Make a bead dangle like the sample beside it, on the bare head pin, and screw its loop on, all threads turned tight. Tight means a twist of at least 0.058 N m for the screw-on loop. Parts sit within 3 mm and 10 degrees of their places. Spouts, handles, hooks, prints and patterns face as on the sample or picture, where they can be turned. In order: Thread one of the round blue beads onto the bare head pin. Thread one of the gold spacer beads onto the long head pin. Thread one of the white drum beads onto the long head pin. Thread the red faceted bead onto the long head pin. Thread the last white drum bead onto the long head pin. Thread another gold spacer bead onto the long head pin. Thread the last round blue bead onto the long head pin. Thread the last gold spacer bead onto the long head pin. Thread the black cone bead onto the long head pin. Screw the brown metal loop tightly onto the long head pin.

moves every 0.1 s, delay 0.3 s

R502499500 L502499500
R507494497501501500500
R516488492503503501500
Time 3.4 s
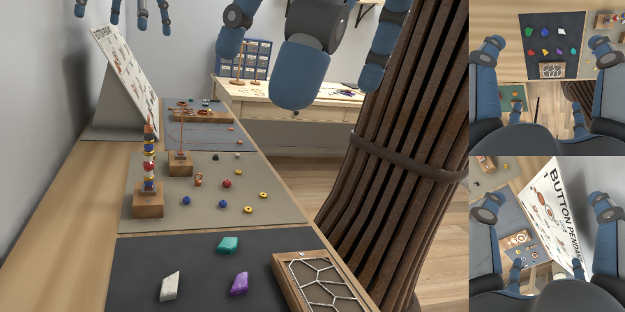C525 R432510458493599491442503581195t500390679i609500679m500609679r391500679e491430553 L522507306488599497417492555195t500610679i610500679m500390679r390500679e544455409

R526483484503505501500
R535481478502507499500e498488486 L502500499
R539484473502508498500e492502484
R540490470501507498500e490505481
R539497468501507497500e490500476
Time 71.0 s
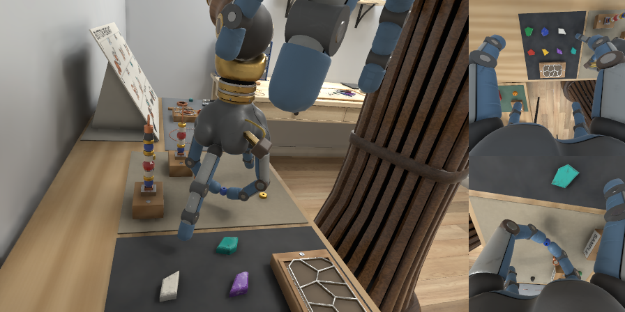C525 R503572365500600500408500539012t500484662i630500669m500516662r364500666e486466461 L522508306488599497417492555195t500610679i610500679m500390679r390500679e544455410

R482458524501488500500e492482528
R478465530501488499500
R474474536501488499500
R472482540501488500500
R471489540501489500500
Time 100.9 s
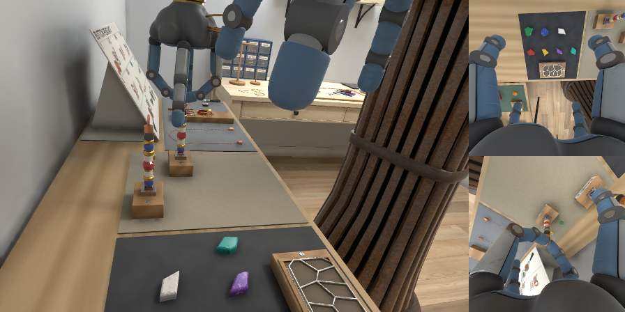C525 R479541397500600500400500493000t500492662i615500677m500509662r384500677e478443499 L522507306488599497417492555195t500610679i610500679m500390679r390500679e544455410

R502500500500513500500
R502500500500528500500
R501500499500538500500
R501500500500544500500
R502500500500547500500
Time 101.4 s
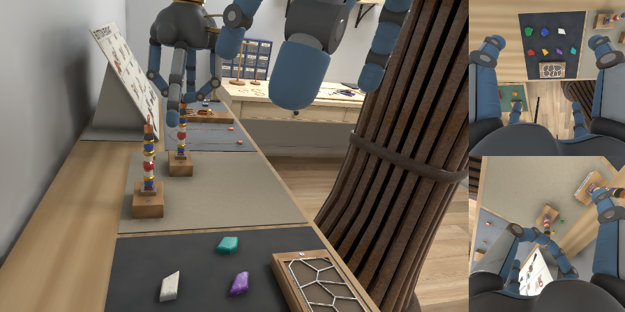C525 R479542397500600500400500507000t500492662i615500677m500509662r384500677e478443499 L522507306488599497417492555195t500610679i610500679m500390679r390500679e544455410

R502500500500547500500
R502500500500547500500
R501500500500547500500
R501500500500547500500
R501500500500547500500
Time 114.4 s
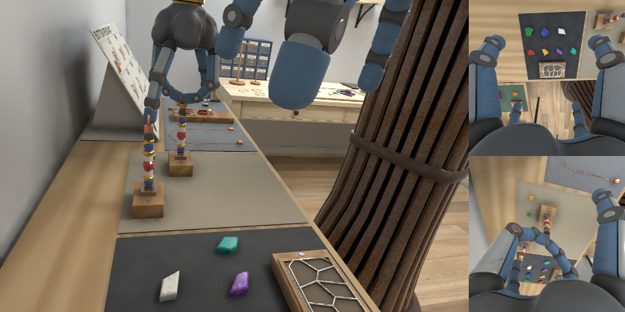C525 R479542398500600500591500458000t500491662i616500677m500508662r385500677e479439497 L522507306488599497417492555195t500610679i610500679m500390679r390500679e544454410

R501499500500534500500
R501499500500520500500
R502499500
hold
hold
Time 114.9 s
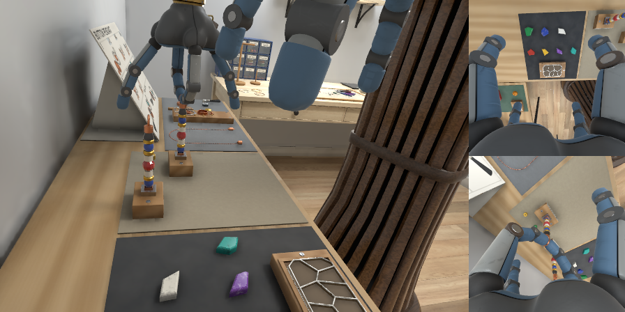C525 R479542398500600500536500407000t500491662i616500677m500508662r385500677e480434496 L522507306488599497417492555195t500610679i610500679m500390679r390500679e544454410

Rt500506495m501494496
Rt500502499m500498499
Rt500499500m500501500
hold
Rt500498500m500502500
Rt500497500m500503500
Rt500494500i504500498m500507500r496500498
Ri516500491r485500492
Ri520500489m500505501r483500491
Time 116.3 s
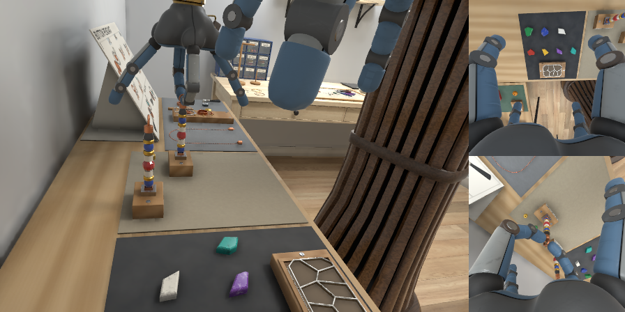C525 R479542398500600500535500406013t500484662i635500666m500516662r367500668e480434495 L522507306488599497417492555195t500610679i610500679m500390679r390500679e544454410

R502488500500485500500i503500497
R501492500500478500500r499500499
R501497500500472500500
R501499500500464501500i503500497
R501499499500457501500i504500496
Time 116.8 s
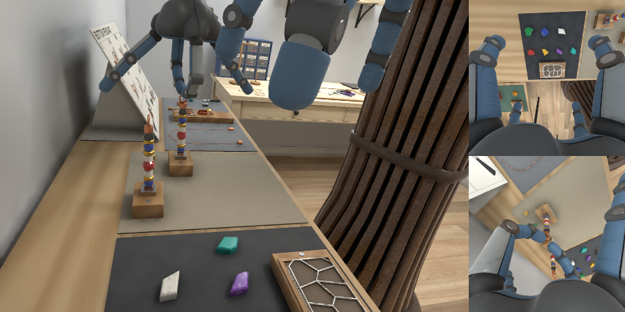C525 R479538398500600500545500411014t500483663i645500659m500516663r355500658e480432497 L522507306488599497417492555195t500610679i610500679m500390679r390500679e544454410

R502499499500454500500
R502499500500454500500i505500496
R502499500500454500500i503500497
R502499499500454500500i503500497
R501499500500454501500i501500499
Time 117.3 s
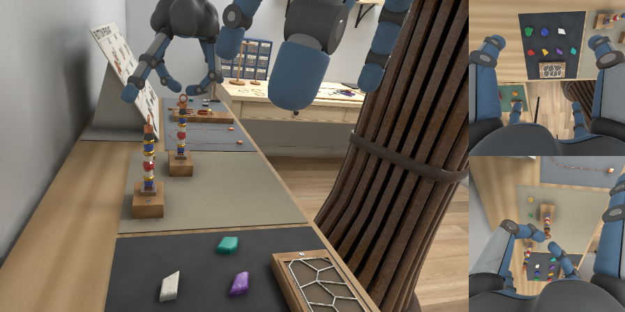C525 R479537398500600500592500462014t500483663i643500660m500516663r354500658e479436498 L522507306488599497417492555195t500610679i610500679m500390679r390500679e544454410

R501499500500453501500
R502499500500453500500
R502499500500454500500
R501499500500454500500
R502500500500454500500
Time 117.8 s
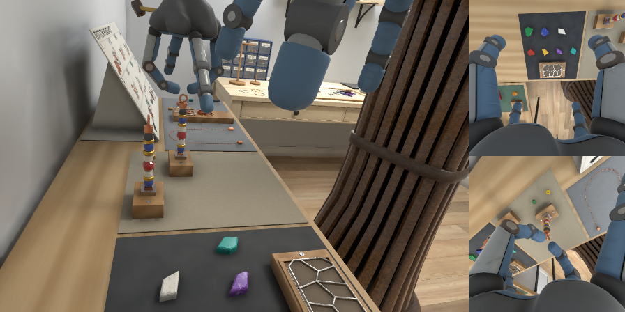C525 R479537398500600500588500548014t500483663i646500657m500516663r354500658e478440499 L522507306488599497417492555195t500610679i610500679m500390679r390500679e544454410

R502500499500454500500
R501499499500454500500
R501498500500454500500
R502499500500454500500
R502499500499454500500
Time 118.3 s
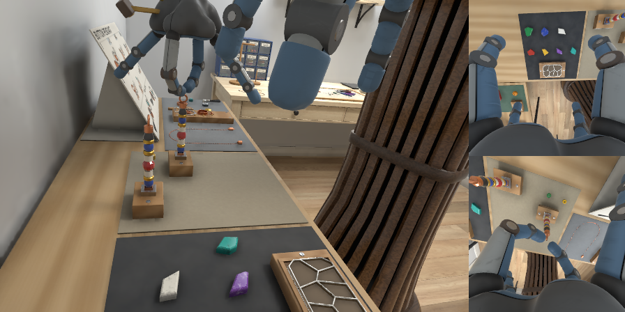C525 R479537398500600500518500598014t500483663i646500657m500516663r354500658e478444500 L522507306488599497417492555195t500610679i610500679m500390679r390500679e544454410

R501499500499454500500
R501499500500454501500
R502499500500454501500
R502499499500454500500
R502500500500454500500
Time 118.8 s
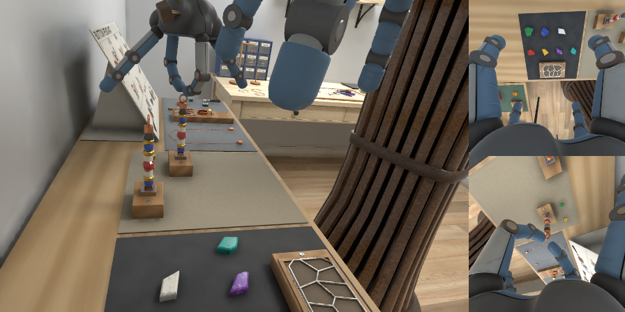C525 R479537398501600500436501576014t500483663i646500657m500516663r354500658e477447501 L522507306488599497417492555195t500610679i610500679m500390679r390500679e544454410

R502500500500453500500
R501499500500453500500
R501499499500454500500
R502499499500454501500
R502499500500454501500
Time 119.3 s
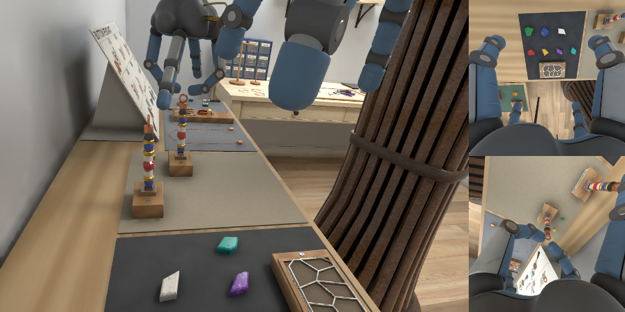C525 R479537398500600500400500498014t500483663i646500657m500516663r354500658e477450501 L522507306488599497417492555195t500610679i610500679m500390679r390500679e544454410

R501499500500454500500
R501499500500456500500
R502499500500462501500
R502501499500470501500
R502506499501477500500
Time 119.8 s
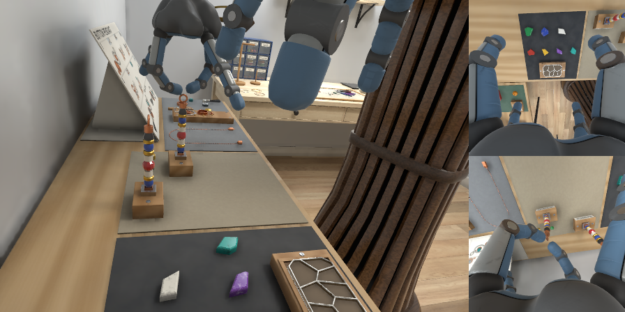C525 R479537398500600500438500421014t500483663i646500657m500516663r354500658e477452501 L522507306488599497417492555195t500610679i610500679m500390679r390500679e544454410

R502510500501484500500
R501509500500492500500
R501506500
hold
hold
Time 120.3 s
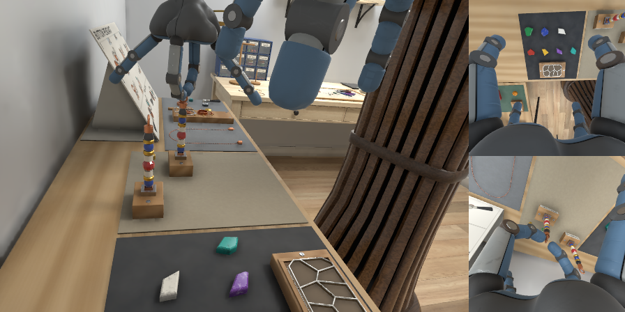C525 R479540398500600500488500401014t500483663i646500657m500516663r354500658e476454501 L522507306488599497417492555195t500610679i610500679m500390679r390500679e544454410

hold
Rt500505500m500496500
Rm500495500
Rt500505500m500495500
Rt500505500m500495500
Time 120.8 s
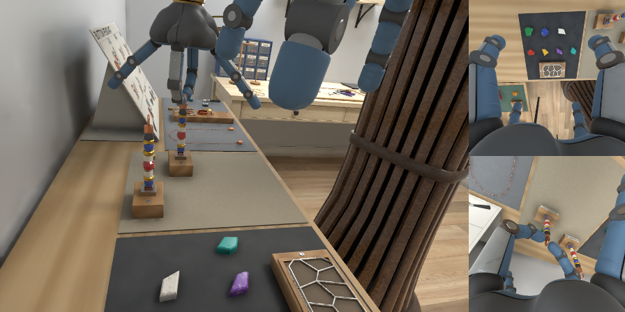C525 R479542398500600500490500401013t500483663i646500657m500516663r354500658e476455501 L522507306488599497417492555195t500610679i610500679m500390679r390500679e544454410

Rt500505500m500495500
Rt500502498i499500501m500497497r501500501
Rt500503496i494500505m500494494r505500505
Rt500505494i493500506m500491491r508500506
R501499499500502500500i492500506r508500506
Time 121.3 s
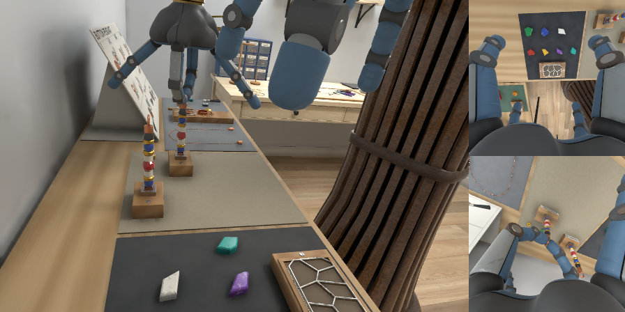C525 R479542398500600500489500401000t500491664i646500657m500510664r354500658e476455501 L522507306488599497417492555195t500610679i610500679m500390679r390500679e544454410

R502500499500506500500i492500506m500492494r508500506
R502500500500513501500t500505497i492500506m500492495r508500506e500505496
R502500500500523501500i492500505r508500505
R501499500500531500500i492500505r508500505
R501499500500539500500i492500505r508500505
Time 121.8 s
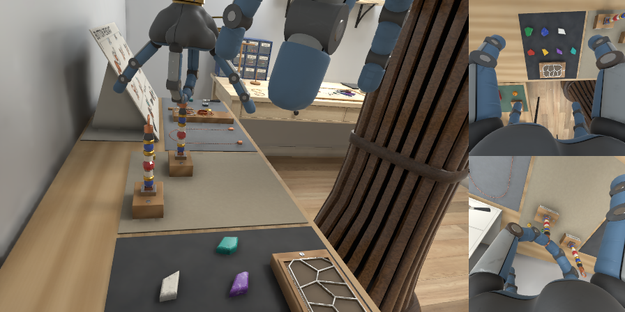C525 R479542397500600500483500401000t500491661i636500665m500509661r364500665e476455501 L522507306488599497417492555195t500610679i610500679m500390679r390500679e544454410

R502499500500544500500t500506496i492500505m500491494r508500505
R502499500500546500500i491500505r509500505
R501499500500546500500i492500504
R501500500500546500500i494500503r505500502
R502500500500546500500i495500502r504500502
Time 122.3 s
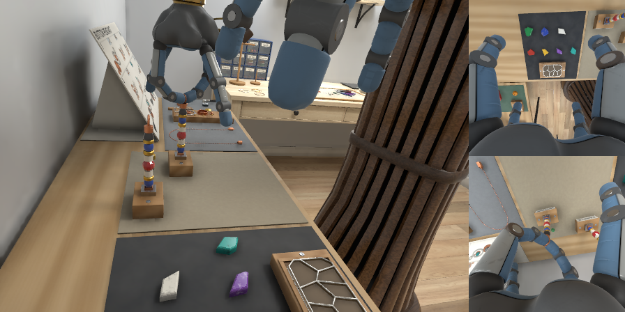C525 R479542398500600500424500435000t500492662i624500673m500508662r377500674e476455501 L522507306488599497417492555195t500610679i610500679m500390679r390500679e544455410

R502500500500546500500e500503497
R502500500500546500500
R501500500500546500500
R501500500500546500500
R502500499500546500500
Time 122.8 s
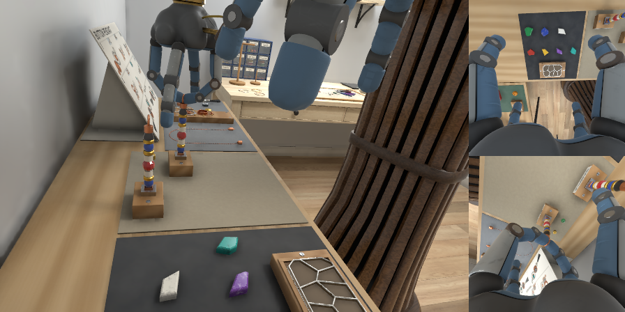C525 R479542398500600500402500518000t500492662i615500677m500508662r384500677e476453500 L522508306488599497417492555195t500610679i610500679m500390679r390500679e544455410

R502499499500546500500
R501499500500546500500e500501497
R501500500500545501500
R502499500500545501500
R502499500500546500500
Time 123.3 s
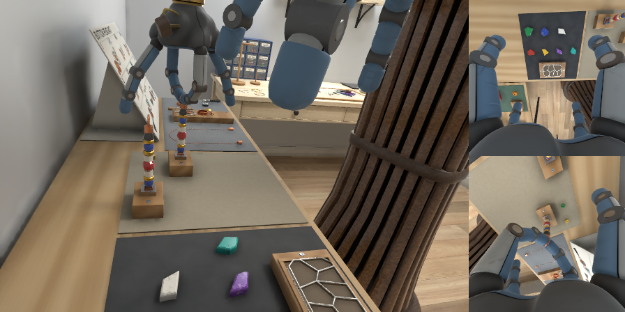C525 R479542397501600500451500587000t500492662i615500677m500508662r384500677e477452500 L522507306488599497417492555195t500610679i610500679m500390679r390500679e544455410

R501500500500546500500
R501500500500546500500e500501496
R502499499500546500500
R502499499500546500500
R502499500500546500500
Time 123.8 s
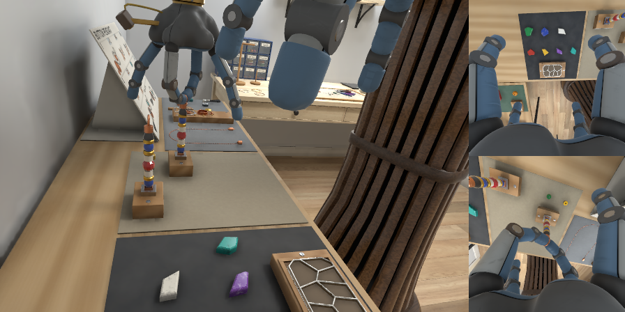C525 R479542398500600500535500594000t500492662i615500677m500508662r384500677e477450500 L522507306488599497417492555195t500610679i610500679m500390679r390500679e544455410

R502499500500546500500e500501497
R501499500500546500500
R501499500500547500500
R501499500500548500500
R502499499500548500500
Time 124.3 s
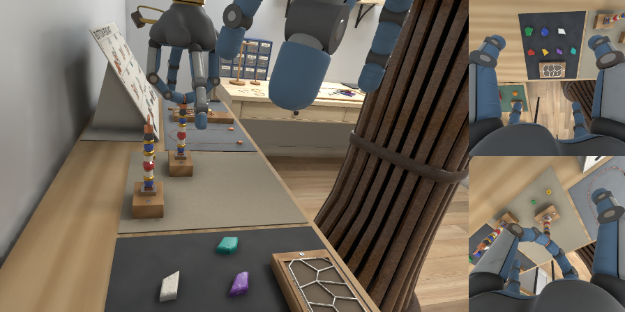C525 R479542397500600500595500532000t500492662i615500677m500508662r384500677e477448500 L522507306488599497417492555195t500610679i610500679m500390679r390500679e544455410

R502499499501548500500
R502499500501548500500
R502499500500548500500e500500497
R502499500500543500500
R501499500500536500500
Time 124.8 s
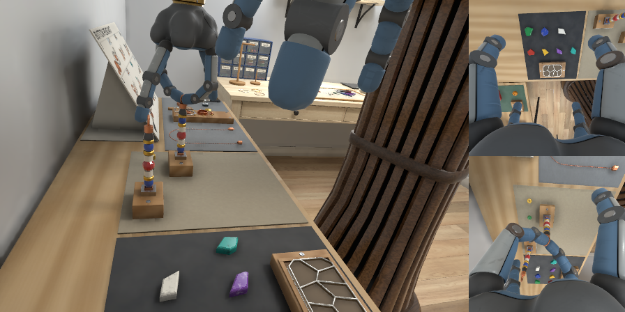C525 R479542397500600500583500445000t500492662i615500677m500508662r384500677e477445499 L522507306488599497417492555195t500610679i610500679m500390679r390500679e544455410

R501499499500523500500
hold
hold
Rm501492494
Rt500503498m501496497
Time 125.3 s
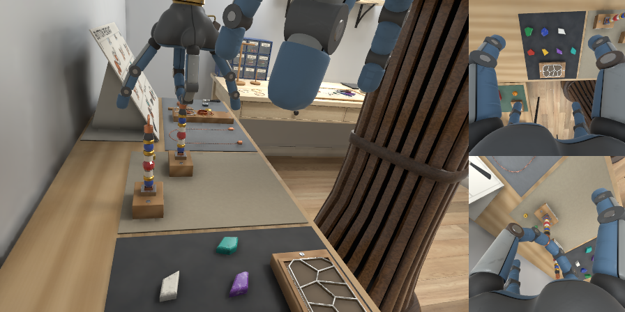C525 R479542397500600500534500406000t500492662i615500677m500508662r384500677e478443498 L522507306488599497417492555195t500610679i610500679m500390679r390500679e544455410

Rt500499500m500501500
hold
Rt500498500m500502500
Rt500497500m500502500
Rt500495500m500504500
Rt500494500i515500492m500506500r485500492
Ri521500489r478500487
Ri522500487m500504501r478500486
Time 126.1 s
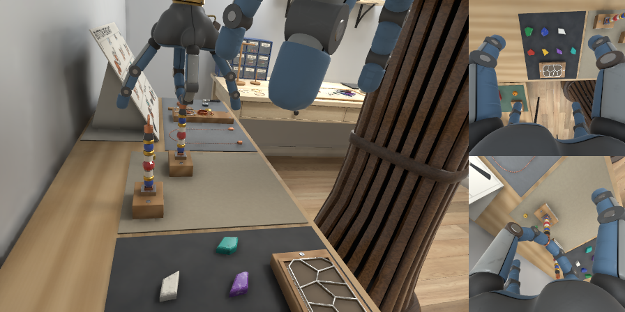C525 R479542397500600500534500406001t500490662i615500677m500510662r384500677e478443498 L522507306488599497417492555195t500610679i610500679m500390679r390500679e544455410

Ri516500489r485500489
R502496500i507500494r490500492
R502492500i508500493
R501489500500495500500t500500501r496500496
R501488500500487500500
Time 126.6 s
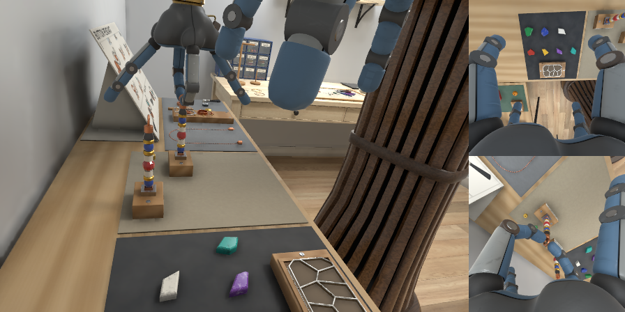C525 R479542397500600500534500406013t500484662i638500665m500516663r361500664e478443498 L522507306488599497417492555195t500610679i610500679m500390679r390500679e544455410

R502490500500479500500
R502495500500473500500
R501499500500465501500
R501500499500458501500
R502499499500455500500
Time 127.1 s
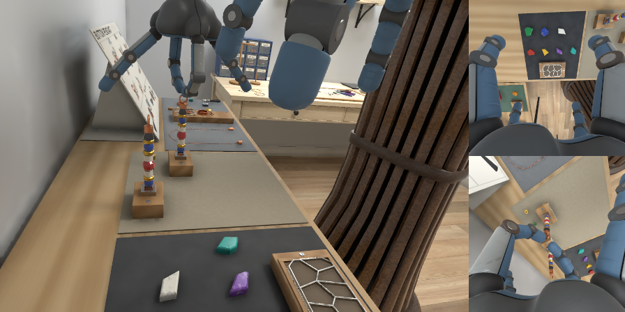C525 R479537398500600500551500414014t500484663i645500658m500517663r355500658e478441499 L522507306488599497417492555195t500610679i610500679m500390679r390500679e544455410

R502499500500454500500
R501499500500454500500
R501499500500454500500
R502499500500454501500
R502499500500453501500
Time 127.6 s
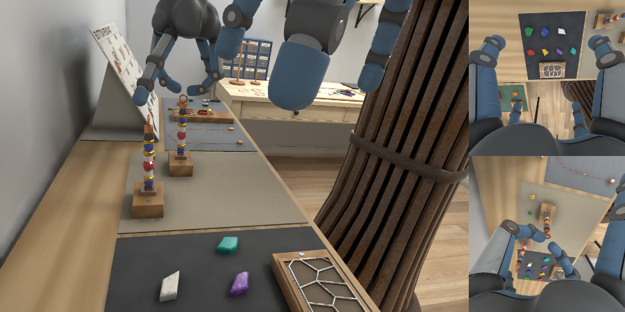C525 R479537397500600500597500475014t500484663i645500658m500517663r355500657e478444500 L522507306488599497417492555195t500610679i610500679m500390679r390500679e544455410

R502499500500453500500
R501499500500454500500
R501499500500454500500e499510498
R501499500500454500500
R502500499500454500500
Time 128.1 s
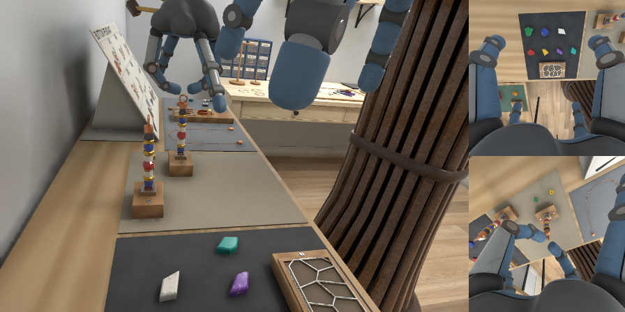C525 R479537398500600500580500560014t500484663i645500658m500517663r355500657e477447500 L522507306488599497417492555195t500610679i610500679m500390679r390500679e544455410

R502499499500454500500
R502499500500454500500
R501499500499454500500
R501499500499454500500
R501499500500454501500
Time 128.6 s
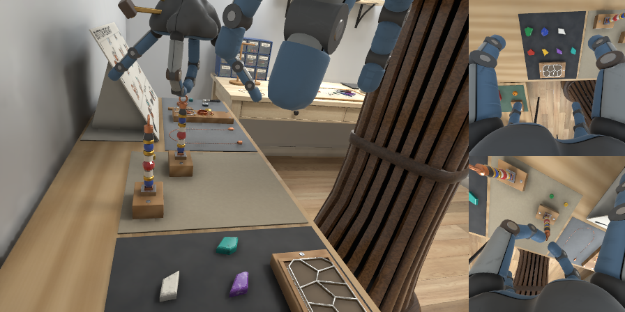C525 R479537397500600500504500600014t500484663i645500658m500517663r355500657e477450500 L522507306488599497417492555195t500610679i610500679m500390679r390500679e544455410

R502499500500454501500
R502499499500453500500
R502499499500453500500
R502499499500454500500
R502499500500454500500
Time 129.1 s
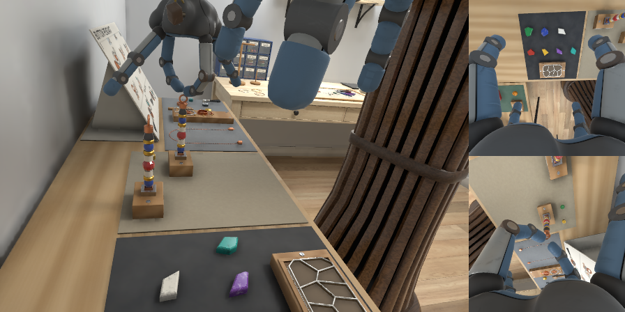C525 R479537398500600500426500567014t500484663i645500658m500517663r355500657e477452501 L522507306488599497417492555195t500610679i610500679m500390679r390500679e544455410

R501499500500454500500
R501499500500454500500
R502499500500454501500
R502499500500454501500
R502499500500454500500
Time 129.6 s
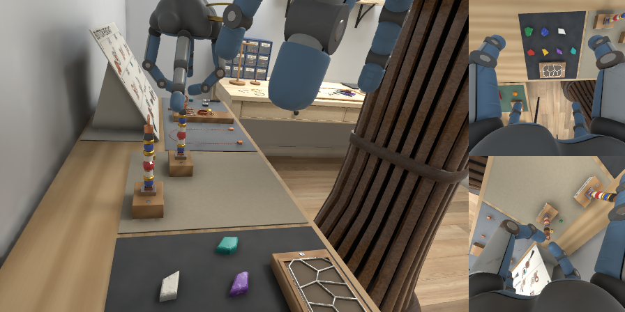C525 R479537397500600500401500484014t500484663i645500658m500517663r355500657e476453501 L522507306488599497417492555195t500610679i610500679m500390679r390500679e544455410

R501499500500455500500
R501499499500461501500
R501501499500468501500
R502505500501475500500
R502509500501482500500
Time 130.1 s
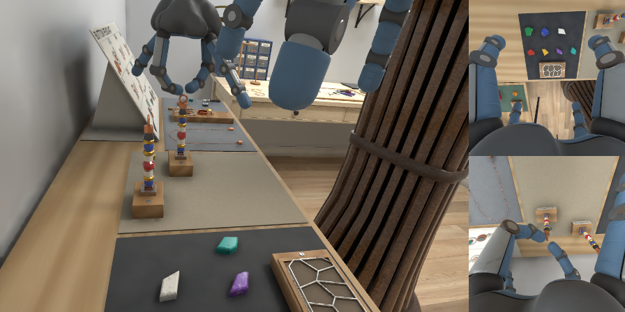C525 R479537398500600500450500414014t500484663i645500658m500517663r355500657e476454502 L522507306488599497417492555195t500610679i610500679m500390679r390500679e544455410

R502510499500491500500
R501507500
R501503500
hold
hold
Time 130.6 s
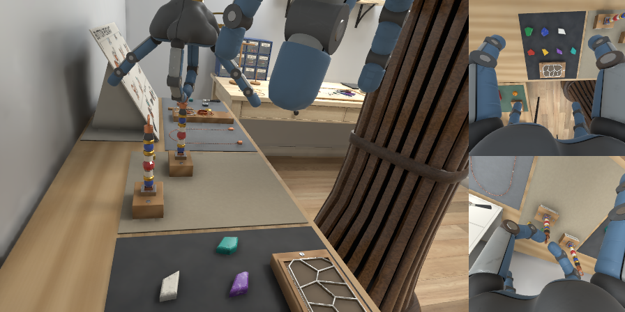C525 R479541397500600500490500401014t500484663i645500658m500517663r355500657e476457501 L522507306488599497417492555195t500610679i610500679m500390679r390500679e544455410

Rt500501500m500499500
R502499500t500505500m500495500
Rt500505500
Rt500505500m500495500
Rt500505500m500495500
Rt500501499m500499499
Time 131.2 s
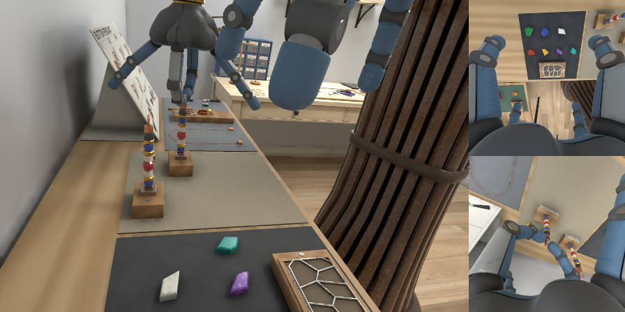C525 R479542397500600500489500401008t500486663i645500658m500514663r355500657e476457501 L522507306488599497417492555195t500610679i610500679m500390679r390500679e544455410

Rt500502497i498500502m500495496r501500502
Rt500504495i494500505m500492493r504500504
Rt500506495i493500506m500490492r508500506
R502499500500503500500i492500506m500492494r508500506
R502500500500508500500t500505497i492500506r508500506e500505497
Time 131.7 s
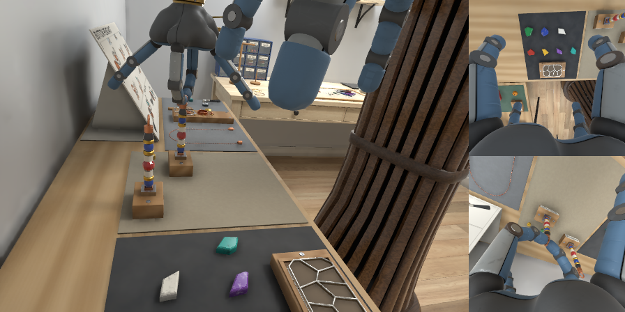C525 R479542397500600500489500401001t500490662i645500659m500510662r354500658e476457501 L522507306488599497417492555195t500610679i610500679m500390679r390500679e544455410

R502500500500516501500i492500506r508500506
R501500500500525501500i492500505r508500505
R501499500500534500500i492500505m501492495r508500505
R502499500500541500500t500505496i492500505r508500505
R502499500500545500500i492500505r508500505e500504496
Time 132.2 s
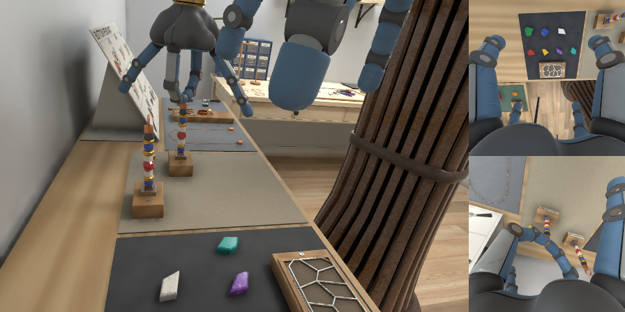C525 R479542398500600500471500404000t500491661i633500668m500509661r367500667e476458501 L522507306488599497417492555195t500610679i610500679m500390679r390500679e544455410

R502499500500546500500t500506496i493500504r509500505
R501499500500546500500i496500502r509500504
R501499500500546500500
R502499500500546500500i498500501m500491494r504500502
R502500500500545500500
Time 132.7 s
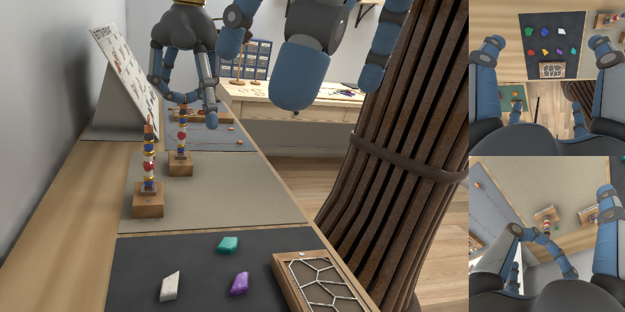C525 R479542398500600500411500455000t500492662i621500675m500508662r379500675e476458501 L522507306488599497417492555195t500610679i610500679m500390679r390500679e544455410

R502500499500545500500e500504497
R502500500500546500500
R502500500500546500500
R501500500500546500500
R501500500500546500500
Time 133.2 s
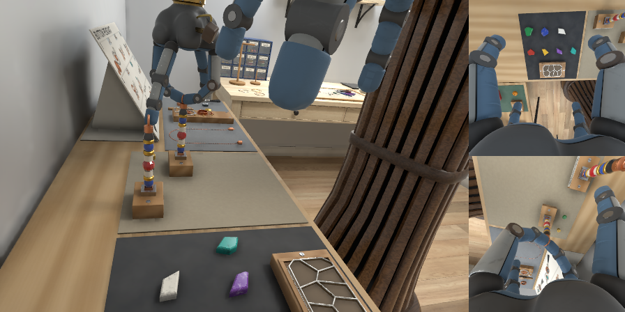C525 R479542397500600500408500539000t500492662i619500676m500508662r384500677e476457501 L522507306488599497417492555195t500610679i610500679m500390679r390500679e544455410

R502499500500546500500e500503497
R502499499500546500500
R501500499500546501500
R501500500500546501500
R502499500500546500500
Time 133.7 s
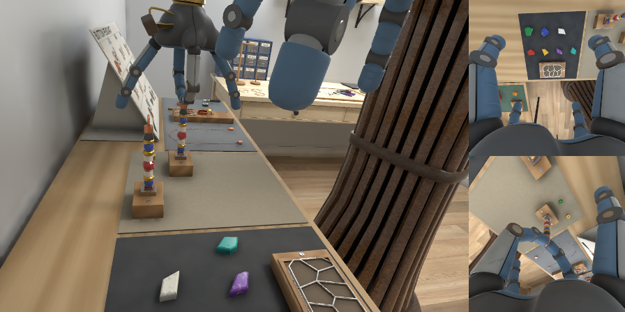C525 R479542398501600500472500596000t500492662i619500676m500508662r384500677e476456501 L522508306488599497417492555195t500610679i610500679m500390679r390500679e544455410

R502499500500546500500e500503497
R501499500500546500500
R501499500500546500500
R501499500500546500500
R502499499500545500500e500502495
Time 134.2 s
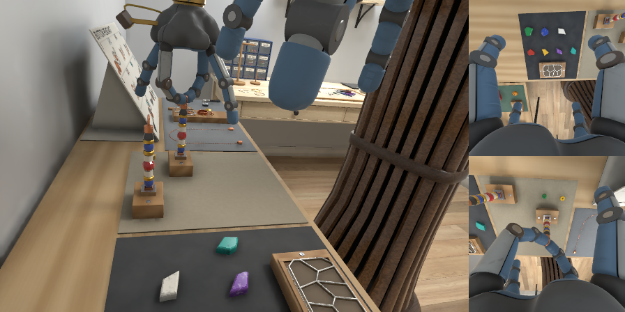C525 R479542398500600500556500583000t500492662i619500676m500508662r384500677e476456501 L522508306488599497417492555195t500610679i610500679m500390679r390500679e544455410

R502499499500545500500
R502499500500546500500
R501499500500546500500
R502499500500546500500e500502495
R502499500500546500500
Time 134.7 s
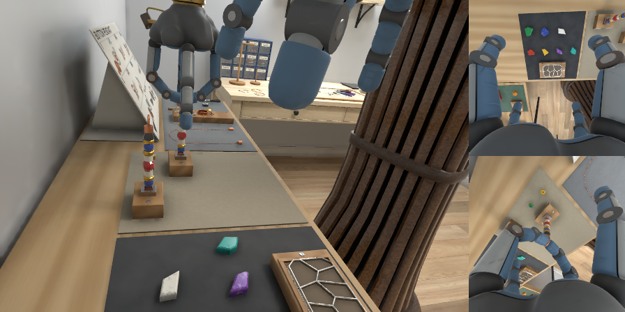C525 R479542397500600500599500510000t500492662i619500676m500508662r384500677e476455501 L522507306488599497417492555195t500610679i610500679m500390679r390500679e544455410

R502499500500546500500
R501499499500546500500
R502499499500541500500
R502499500500535500500e500503495
R502499500500523500500
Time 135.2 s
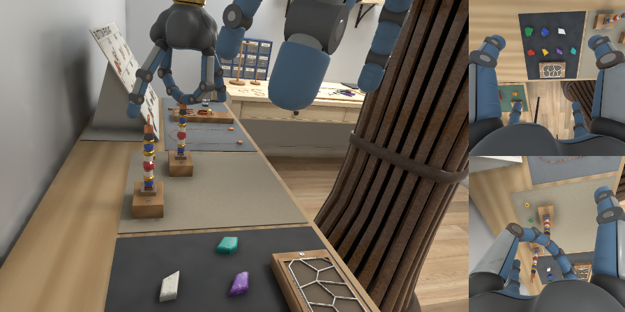C525 R479542398500600500571500430000t500492662i619500676m500508662r384500677e476453501 L522507306488599497417492555195t500610679i610500679m500390679r390500679e544455410

R501499500500509500500
hold
hold
Rt500506496i499500500m501492494
Rt500503498m500496497
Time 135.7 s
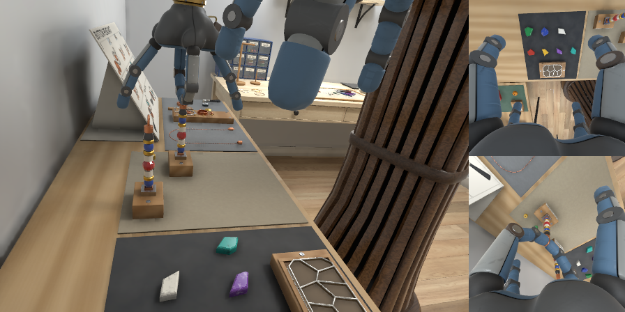C525 R479542398500600500534500406000t500492662i619500676m500508662r384500677e477453501 L522507306488599497417492555195t500610679i610500679m500390679r390500679e544455410

Rt500499500i501500500m500501500
Ri501500500
Rt500498500m500502500
Rt500497500m500503500
Rt500495500m500504500
Rt500494500i513500492m500506500r485500492
Ri515500491r483500491
Rt500497501i516500490r483500490
Ri514500490m500502501r484500489
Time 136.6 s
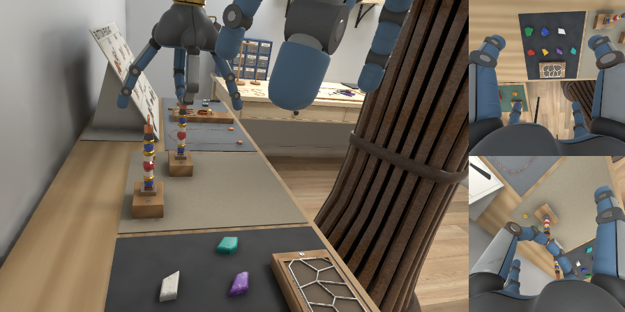C525 R479542398500600500534500406004t500488662i619500676m500512662r384500677e477453501 L522507306488599497417492555195t500610679i610500679m500390679r390500679e544455410

R502496500i511500491r486500490
R502492500i508500493r490500492
R501488500500495500500i505500495r495500496
R501487500500487500500r497500497
R502491499500479500500
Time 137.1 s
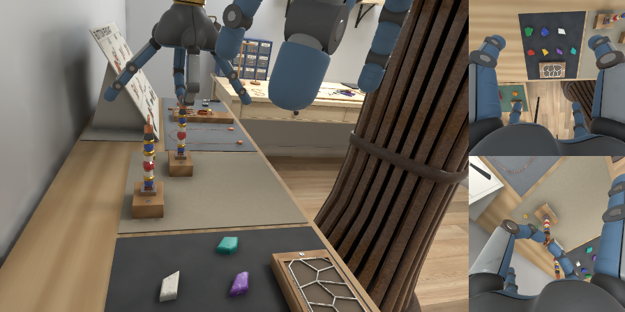C525 R479542398500600500534500406014t500483663i641500662m500517663r359500662e477453501 L522507306488599497417492555195t500610679i610500679m500390679r390500679e544455410

R502496499500473500500i501500499
R502499500501465500500
R501500500501458500500
R501499499500455500500
R502499500499454500500
